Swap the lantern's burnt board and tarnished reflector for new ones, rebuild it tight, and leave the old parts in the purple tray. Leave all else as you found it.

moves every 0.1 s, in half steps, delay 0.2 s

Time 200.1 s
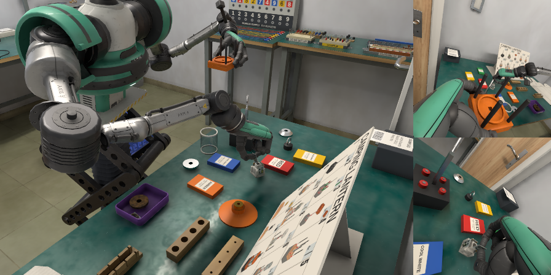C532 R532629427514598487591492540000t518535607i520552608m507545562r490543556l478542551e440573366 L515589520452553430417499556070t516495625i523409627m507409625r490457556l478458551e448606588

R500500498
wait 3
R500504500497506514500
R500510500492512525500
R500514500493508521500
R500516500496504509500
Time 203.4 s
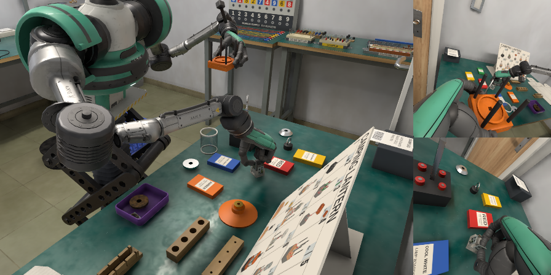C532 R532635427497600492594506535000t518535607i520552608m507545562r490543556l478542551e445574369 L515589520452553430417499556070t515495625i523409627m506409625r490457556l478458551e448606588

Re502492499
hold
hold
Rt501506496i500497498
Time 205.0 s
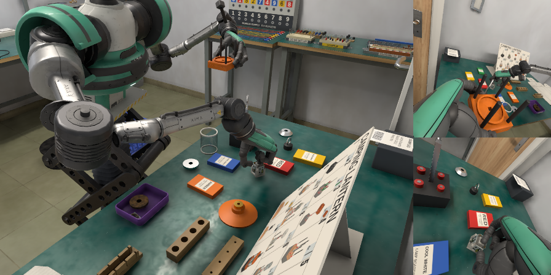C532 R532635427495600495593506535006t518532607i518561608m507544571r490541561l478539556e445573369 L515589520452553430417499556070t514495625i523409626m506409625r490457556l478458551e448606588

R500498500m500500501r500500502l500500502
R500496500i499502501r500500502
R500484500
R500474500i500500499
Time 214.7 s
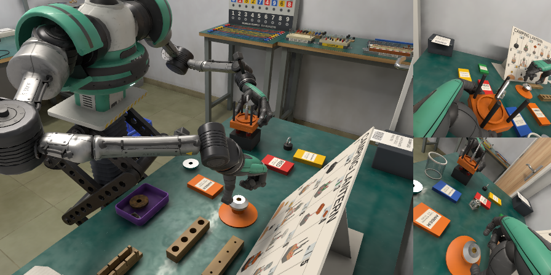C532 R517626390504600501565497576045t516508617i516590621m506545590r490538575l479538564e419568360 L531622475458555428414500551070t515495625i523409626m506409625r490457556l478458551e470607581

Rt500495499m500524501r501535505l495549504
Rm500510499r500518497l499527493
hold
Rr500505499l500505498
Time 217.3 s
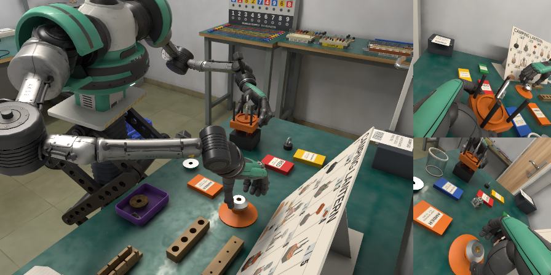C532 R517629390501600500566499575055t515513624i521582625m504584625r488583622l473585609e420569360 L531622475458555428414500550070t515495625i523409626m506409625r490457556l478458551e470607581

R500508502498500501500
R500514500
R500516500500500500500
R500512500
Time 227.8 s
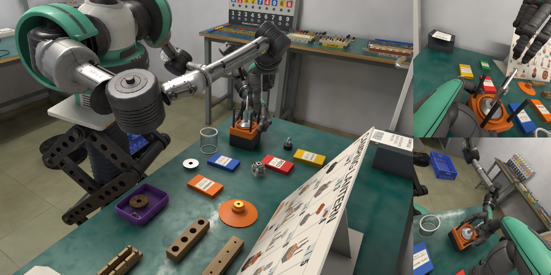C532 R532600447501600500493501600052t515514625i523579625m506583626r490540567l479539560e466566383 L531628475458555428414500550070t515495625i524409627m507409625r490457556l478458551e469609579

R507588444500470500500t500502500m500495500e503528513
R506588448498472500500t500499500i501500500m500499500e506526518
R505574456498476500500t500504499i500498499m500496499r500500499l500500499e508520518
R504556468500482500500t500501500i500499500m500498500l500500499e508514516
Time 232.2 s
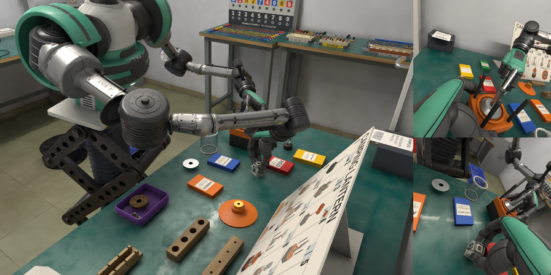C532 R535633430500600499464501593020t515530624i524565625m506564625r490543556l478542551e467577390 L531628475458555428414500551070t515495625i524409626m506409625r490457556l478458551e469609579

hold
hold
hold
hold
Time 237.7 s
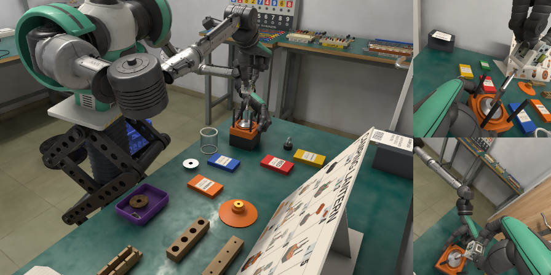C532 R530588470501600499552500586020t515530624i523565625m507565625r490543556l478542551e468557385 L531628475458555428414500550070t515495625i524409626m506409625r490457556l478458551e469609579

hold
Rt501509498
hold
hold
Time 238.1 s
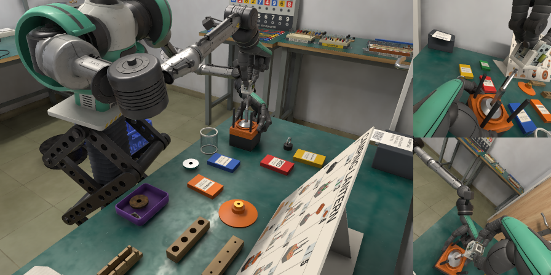C532 R530588470501600499552500586020t515530624i523565625m507565625r490543556l478542551e468557385 L531628475458555428414500550070t515495625i524409626m506409625r490457556l478458551e469609579

hold
hold
hold
hold
hold
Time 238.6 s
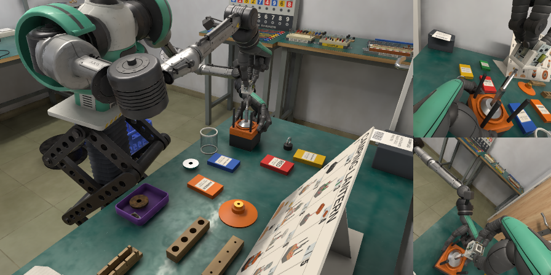C532 R530588470501600499552500586020t515530624i523565625m507565625r490543556l478542551e468557385 L531628475458555428414500550070t515495625i524409626m506409625r490457556l478458551e469609579

hold
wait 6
R500510498504508501500
R500522498506514501500
R500530498506510501500
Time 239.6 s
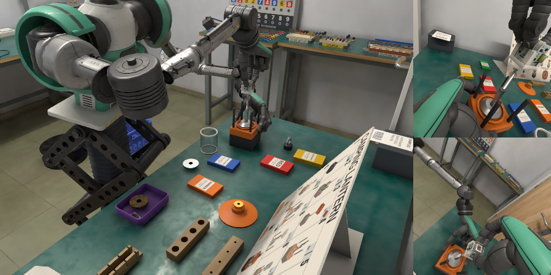C532 R530588470501600500552500585020t515530624i523565625m507565625r490543556l478542551e468557385 L531628475458555428414500550070t515495625i524409626m506409625r490457556l478458551e469609579

R500532500
R500542500
R500548500
R500540500
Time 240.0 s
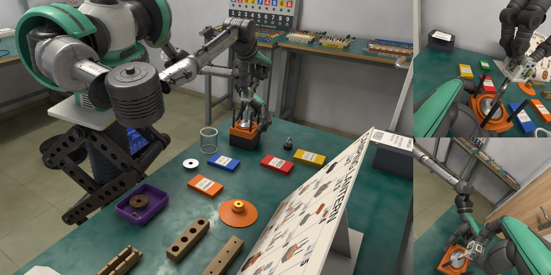C532 R530595470500600503557498582020t515530624i523565625m507565625r490543556l478542551e466561383 L531628475458555428414500550070t515495625i524409626m506409625r490457556l478458551e469609579

R500526500e499504498
R498524500
R498528500 L500500500
R500536500t501508498
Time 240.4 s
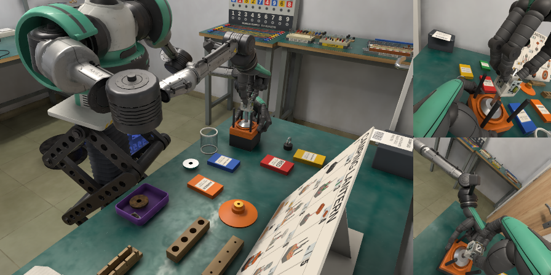C532 R530604470500600502557498582020t515530624i523565625m507565625r490543556l478542551e465564383 L531628475458555428414500550070t515495625i524409626m506409625r490457556l478458551e469609580

R500544500
R498538500i500494498
R498524500t500506499i500496499m499497499
R498512500t500502500i500499500m500499500
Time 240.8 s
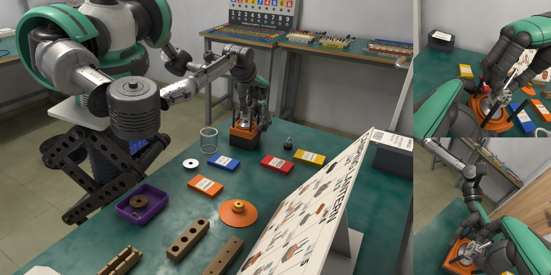C532 R530611470500600503557498582020t515530624i523565625m507565625r490543556l478542551e465567383 L531628475458555428414500551070t515495625i524409626m506409625r490457556l478458551e469609579

Rt500499500i499501500m500501500
Rt501498500i499501500
Rt501498500i500502500m500502500
R500500500t500497500i500502500m500502500
Rt500494500i500506500m500506500r500499501l500499501
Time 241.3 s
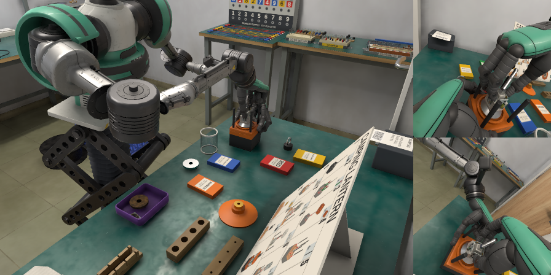C532 R530614470500600503557498582023t515528624i523567626m506566625r490543556l478542551e465569383 L531628475458555428414500550070t515495625i524409626m506409625r490457556l478458551e469609579

Rt500492500i500506500r500499502
Rt500495500i500504500r500498506l501498505
Rr500499504l501499504
hold
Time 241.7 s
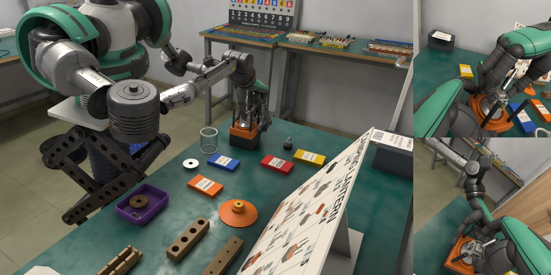C532 R530614470500600502557498582036t515522624i523573626m506572625r490542557l478541552e465569383 L531628475458555428414500551070t515495625i524409626m506409625r490457556l478458551e469609579

Rr500498503l501499503
Rr500498503
Rr500499503
Rl500500502
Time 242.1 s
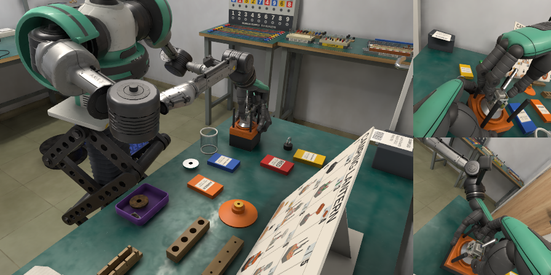C532 R530614470500600503557498582037t515521624i523573626m506572625r490539563l479539557e465569383 L531628475458555428414500551070t515495625i524409626m506409625r490457556l478458551e469609579

R500496500r500501501
R500476500r500501501
R500452500r500501501
R500430502
R498420500t500497500i500503500m500503500e506460499
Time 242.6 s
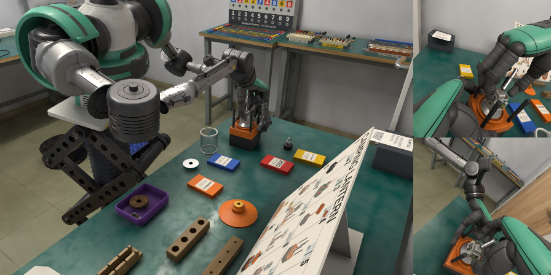C532 R530610470500600503557498582037t515521624i523573626m506572625r490540565l479539559e465567383 L531628475458555428414500551070t515495625i524409626m506409625r490457556l478458551e469609579

R488422491500498500500t500492500i500508500m500509500
R472432479498496500500t500491500i500509500m500510500
R449460463498492500500
R431486446500488502500
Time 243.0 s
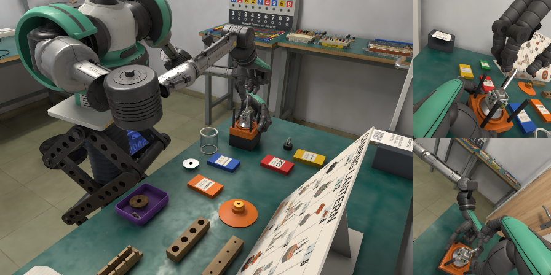C532 R528594469500600502556498583048t515516624i523579626m506579625r490540566l479539559e464560381 L531628475458555428414500551070t515495625i524409626m506409625r490457556l478458551e469609579

R422510440500486502500
R422522440498486500500
R428542448498484501500e423512453
R435558453498484501500
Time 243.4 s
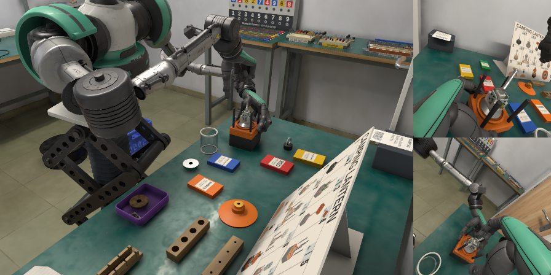C532 R514592458501600502549498587057t515511624i523583626m506583625r490540566l479539559e450561369 L531628475458555428414500551070t515495625i524409626m506409625r490457556l478458551e469609579

R444574458500486502500
R451582464500486502500
R455584466498486500500
R455584466498486500500
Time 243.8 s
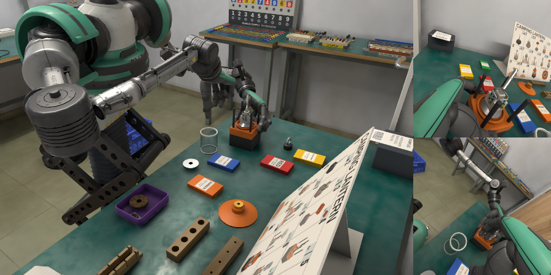C532 R501605448500600501540499592057t515511624i523583626m506583625r490540566l479539559e435566363 L531628475458555428414500551070t515495625i524409626m506409625r490457556l478458551e469609579

R455582466498488500500
R458578469498488500500
R467562476500490500500
R476544482500492502500
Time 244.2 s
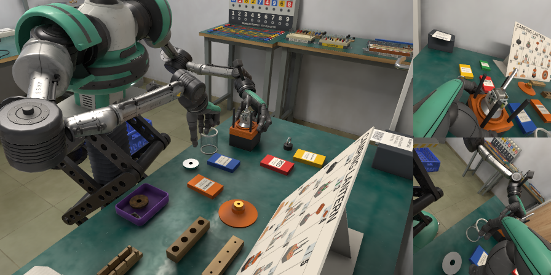C532 R492621442501600500531500595057t515511624i523583626m506583625r490540566l479539559e426569361 L531628475458555428414500551070t515495625i524409626m506409625r490457556l478458551e469609579

R488522489
R497508497
hold
hold
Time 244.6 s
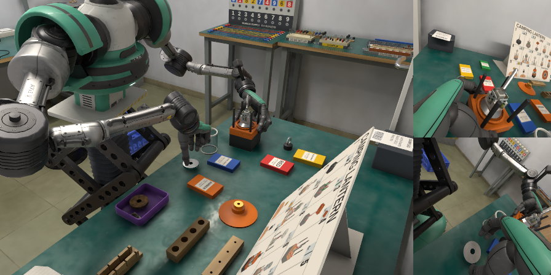C532 R487631438500600499526501597057t515511624i523583626m506583625r490540566l479539559e420570360 L531628475458555428414500551070t515495625i524409626m506409625r490457556l478458551e469609579

R500498500
hold
R500508500
R500526502500500498500
R499536504e504506501
R500532502
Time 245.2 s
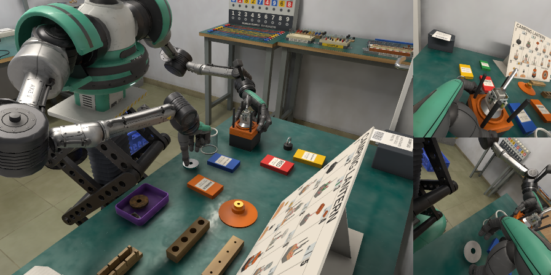C532 R487633438500600499526501597057t515511624i523583626m506583625r490540566l479539559e421571360 L531628475458555428414500551070t515495625i524409626m506409625r490457556l478458551e469609579

R500522500
hold
hold
hold
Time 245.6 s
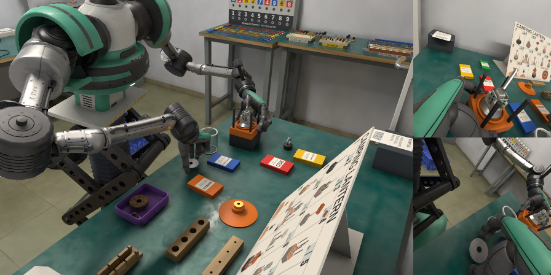C532 R486639438501600499526500597057t515511624i523583626m506583625r490540566l479539559e421572361 L531628475458555428414500551070t515495625i524409626m506409625r490457556l478458551e469609579

Rt500507500i500495500m500494500
Rt500511500i500489500m500489500
Rt500504500i500499500m500499500
Rt501508499i500497499m500497499r500500498l500501498
Rt501511498i500496499m500496498r500500497l501500497
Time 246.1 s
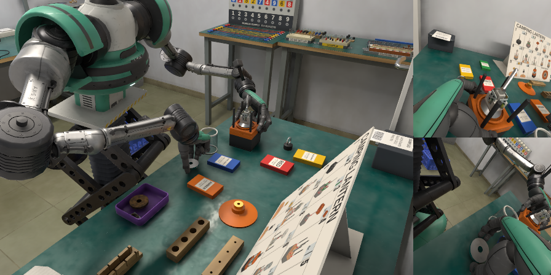C532 R486639438501600499526500597046t515517624i524577626m506577625r490540566l479539559e421572361 L531628475458555428414500551070t515495625i524409626m506409625r490457556l478458551e469609579

Rt501511498i500494499m500494499r500500497l501500497
Rr500500497l501500497
Ri499494500r500500497
Rt500510499m500494499r500500497l500500498
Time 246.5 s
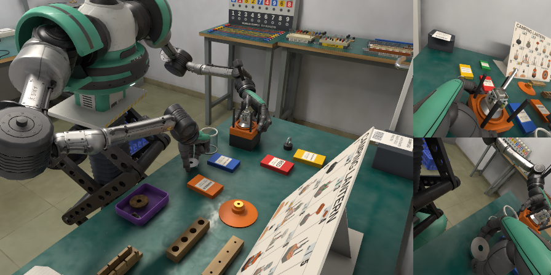C532 R486639438501600499526500597040t515521624i524576625m506576625r490540563l479539556e421572361 L531628475458555428414500551070t515495625i524409626m506409625r490457556l478458551e469609579

Rr500500497l500500498
hold
Rr500501498l500501498
hold
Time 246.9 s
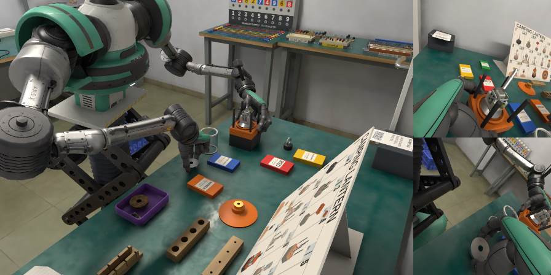C532 R486639438501600499526500597040t515521624i524575626m506576625r491540559l479539554e421572361 L531628475458555428414500551070t515495625i524409626m506409625r490457556l478458551e469609579

R500490500
R500472500r499501499l500501499
R509450506500502500500
R524432518500506500500
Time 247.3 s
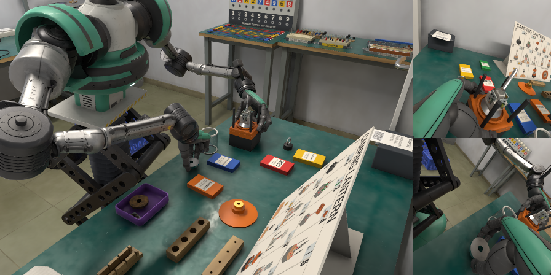C532 R486637438501600499526500597040t515521624i524575626m506576625r491541557l479540552e421572361 L531628475458555428414500551070t515495625i524409626m506409625r490457556l478458551e469609579

R540424530500508500500t501511498r500501499l500501499
R548422538500510500500
R552424541500510500500
R552424539500512500500e568480518
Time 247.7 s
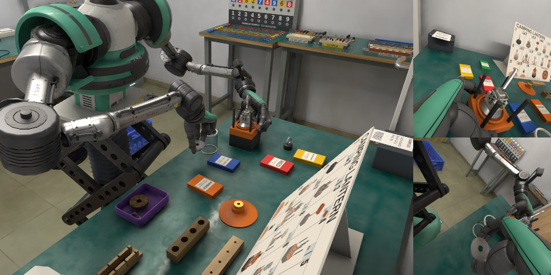C532 R494621444501600499531500595040t515521624i524575626m506576625r490542556l478542551e429570362 L531628475458555428414500551070t515495625i524409626m506409625r490457556l478458551e469609579

R552424539500512500500
R552424541500512500500
R554424542500510500500
R554424542500510500500
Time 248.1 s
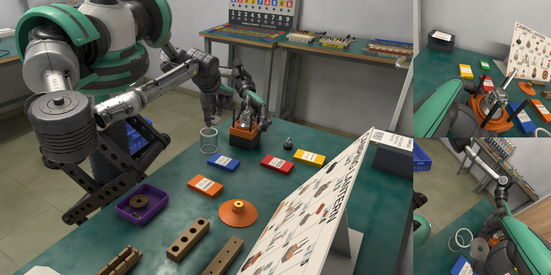C532 R504607451501600499538500593040t515521624i524575626m506576625r490542556l478542551e440566365 L531628475458555428414500551070t515495625i524409626m506409625r490457556l478458551e469609579

R557432545500512498500
R564446548500512498500
R570468552500512498500e563476552
R568490551500512498500e555482552
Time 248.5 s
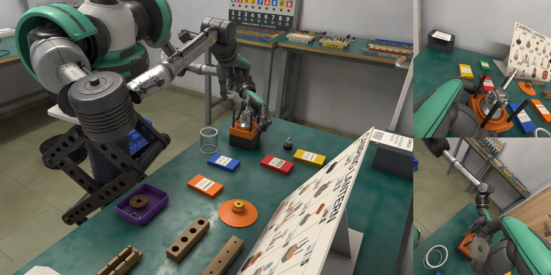C532 R516592461501600499546500589040t515521624i524575626m506576625r490542556l478542551e455561372 L531628475458555428414500551070t515495625i524409626m506409625r490457556l478458551e469609579

R552510541500508498500
R529528524
R512530509
R504516501
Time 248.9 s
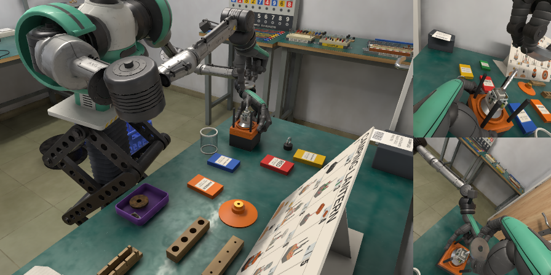C532 R529592471501600499552500586040t515521624i524575626m506576625r490542556l478542551e467559384 L531628475458555428414500551070t515495625i524409626m506409625r490457556l478458551e469609579

hold
R498500500
hold
R499506498501500502500
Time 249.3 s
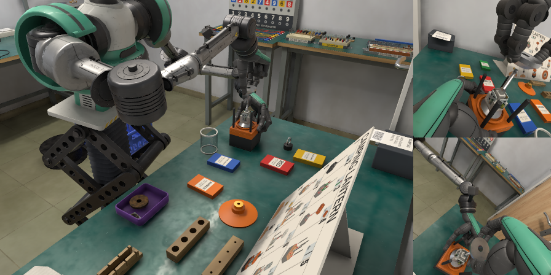C532 R530594471502600499551500586040t515521624i524575626m506576625r490542556l478542551e467560384 L531628475458555428414500551070t515495625i524409626m506409625r490457556l478458551e469609579

R499514496503500505500
R499522496503502503500
R498528500
R498536500
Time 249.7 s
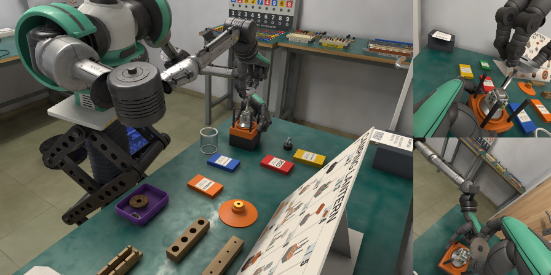C532 R529596470500600501552500585040t515521624i524575626m506576625r490542556l478542551e467562384 L531628475458555428414500551070t515495625i524409626m506409625r490457556l478458551e469609579

R500546500
R500546500
R500534500
R500524500
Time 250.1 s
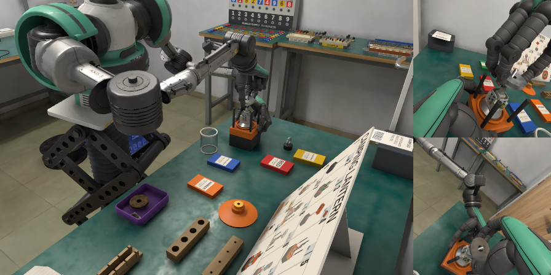C532 R529604470500600501552499585040t515521624i524575626m506576625r490542556l478542551e466565383 L531628475458555428414500551070t515495625i524409626m506409625r490457556l478458551e469609579

R500520500
R500514500t501505499i500498499m500498499e500500498
Rt499500500i500499500m500499500
Rt500499500i500501500m500501500
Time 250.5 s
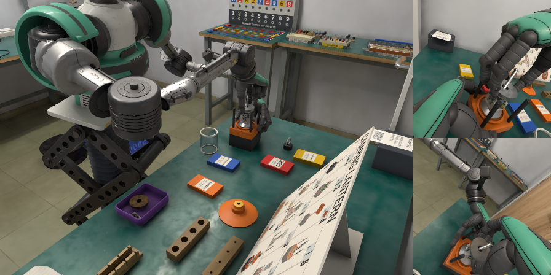C532 R529610470500600501552499585040t515521624i524575626m506576625r490542556l478542551e465567383 L531628475458555428414500550070t515495625i524409626m506409625r490457556l478458551e469609579

Rt500499500i500502500m500502500
Rt500498500i500503500m500503500
Rt500497500i500503500m500503500
Rt500493500i500505500m500505500r500500503l500499503
Rm500503500r500499504
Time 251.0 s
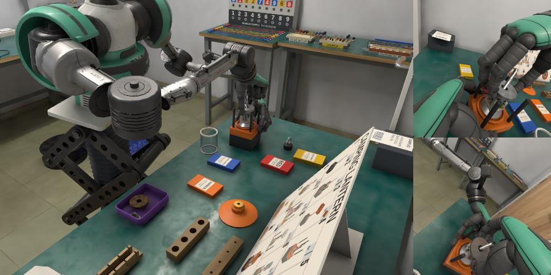C532 R529610470500600501552499585045t515518624i524578626m507579625r490542556l478542551e465567383 L531628475458555428414500551070t515495625i524409626m506409625r490457556l478458551e469609579

Ri500502500m500501500r500497504l501498506
Rr500499505l500499503
Rl501498503
Rr500500504l501499503
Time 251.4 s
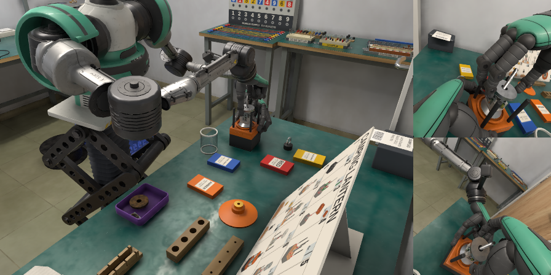C532 R529610470500600501552499585055t514512624i524582626m507582625r490541560l478540554e465567383 L531628475458555428414500551070t515495625i524409626m506409625r490457556l478458551e469609579

Rr500500502
Rr500500502
Rl500500501
R500486500
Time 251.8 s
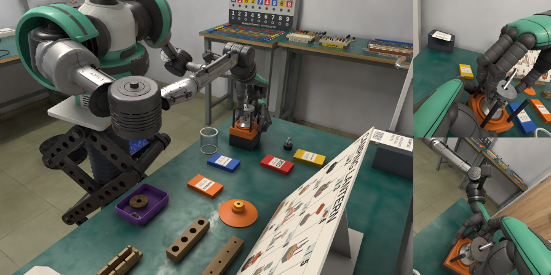C532 R529610470500600501552499585055t515512624i524582626m507582625r490540565l479539559e465567383 L531628475458555428414500551070t515495625i524409626m506409625r490457556l478458551e469609579

R500460500
R498434500
R496418499
R481442493500494502500t500494500i500505500m500506500
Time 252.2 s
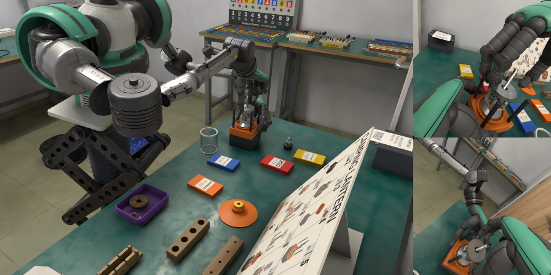C532 R529602470500600501552499585055t515512624i524582626m507582625r490540566l479539559e466564383 L531628475458555428414500551070t515495625i524409626m506409625r490457556l478458551e469609579

R452496484500486500500i500506500m500507500
R432542475500480500500e457520459
R422564473500478500500e449526457
R422570473498478500500
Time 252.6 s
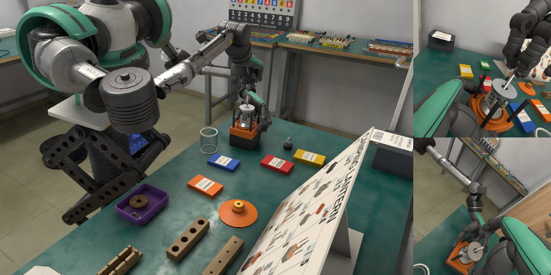C532 R520599468500600501545499589066t514506624i524588626m507588625r490540566l479539559e461564378 L531628475458555428414500551070t515495625i524409626m506409625r490457556l478458551e469609579

R422572475498478500500
R431562479500480500500
R447550483500484502500
R466530488500490502500
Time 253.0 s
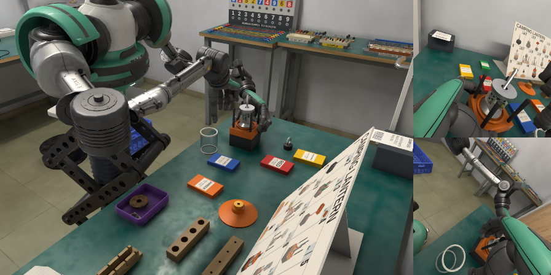C532 R506612463501600500532500595067t514506624i524588626m507589625r490540566l479539559e453568372 L531628475458555428414500551070t515495625i524409626m506409625r490457556l478458551e469609579

R487512495
R498502500
hold
R500500500
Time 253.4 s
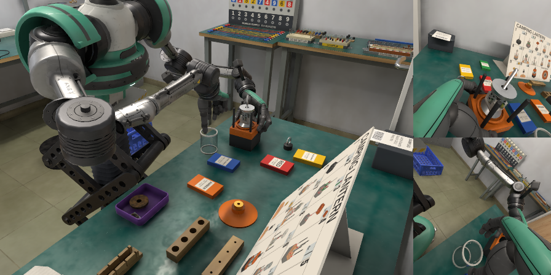C532 R500618461500600500526500597067t514506624i524588626m507589625r490540566l479539559e447572369 L531628475458555428414500551070t515495625i524409626m506409625r490457556l478458551e469609579

R500510500
R500528500498500500500
R500538500
R500538500
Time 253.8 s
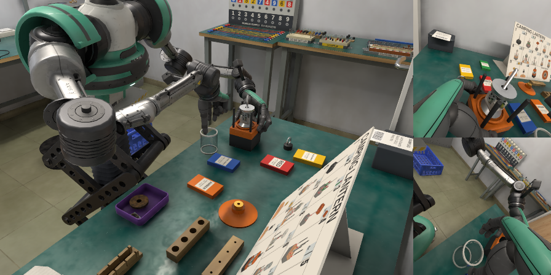C532 R500619461500600500526500597067t514506624i524588626m507589625r490540566l479539559e447572369 L531628475458555428414500551070t515495625i524409626m506409625r490457556l478458551e469609579

R500526502
hold
R500502500
Rt501504500i500498500m500497500
